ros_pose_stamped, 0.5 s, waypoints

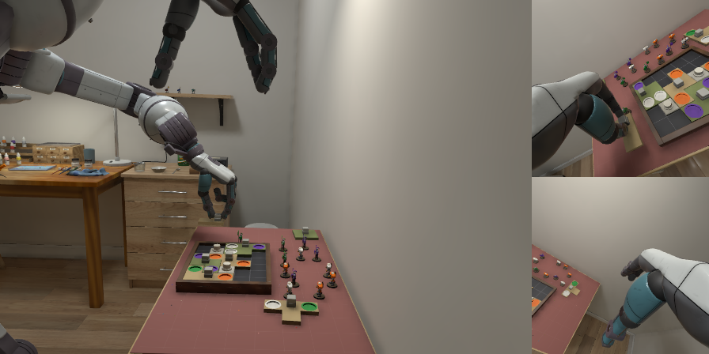R 653 -234 1214, 0 0 -100, 100 0 0, 119, tips 21 -14 152, 30 130 154, 6 130 155. L 608 247 877, 0 0 -100, -100 -1 0, 3, tips 21 -41 153, 24 -76 155, 9 -54 87. Base. Camera 726 -764 1181, 1 98 -19, 100 -1 3
right_pose: {position: {x: 0.6531, y: -0.2337, z: 1.2139}, orientation: {x: -0.707, y: -0.707, z: 0.000, w: 0.001}}
right_gripper: {position: 0.1190}
right_thumb: {thumb_x: 0.0213, thumb_y: -0.0136, thumb_z: 0.1519}
right_index: {index_x: 0.0300, index_y: 0.1296, index_z: 0.1536}
right_middle: {middle_x: 0.0057, middle_y: 0.1303, middle_z: 0.1545}
left_pose: {position: {x: 0.6083, y: 0.2467, z: 0.8769}, orientation: {x: -0.709, y: 0.705, z: 0.001, w: 0.002}}
left_gripper: {position: 0.0034}
left_thumb: {thumb_x: 0.0212, thumb_y: -0.0412, thumb_z: 0.1529}
left_index: {index_x: 0.0237, index_y: -0.0755, index_z: 0.1547}
left_middle: {middle_x: 0.0090, middle_y: -0.0544, middle_z: 0.0869}
base: {forward: 0.0000, left: 0.0000, turn_left: 0.000}

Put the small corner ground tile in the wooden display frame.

right_pose: {position: {x: 0.6530, y: -0.2337, z: 1.2142}, orientation: {x: -0.707, y: -0.707, z: 0.000, w: 0.001}}
left_pose: {position: {x: 0.6034, y: 0.2341, z: 0.8892}, orientation: {x: -0.486, y: 0.874, z: 0.006, w: 0.002}}
left_gripper: {position: 0.0000}
left_thumb: {thumb_x: 0.0211, thumb_y: -0.0448, thumb_z: 0.1524}
left_index: {index_x: 0.0236, index_y: -0.0725, index_z: 0.1539}
left_middle: {middle_x: 0.0089, middle_y: -0.0544, middle_z: 0.0867}
base: {forward: -0.0002, left: 0.0000, turn_left: 0.000}
